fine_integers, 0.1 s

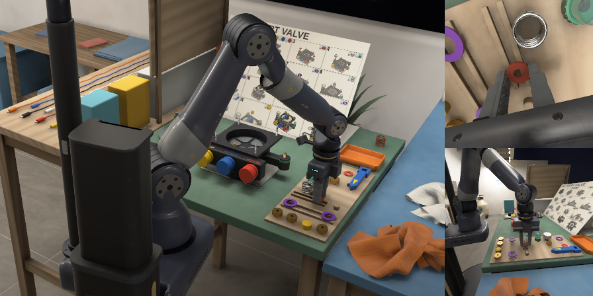R 354 -333 30, 0 0 -100, 97 -24 0, 25. Base. Camera -966 -470 870, 84 27 -48, 32 -95 4
35433,-33345,3004,24733,19306,-44,2541,0,0,0

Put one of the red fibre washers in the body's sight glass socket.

35645,-33068,5046,24721,19292,-43,2279,-15,10,0
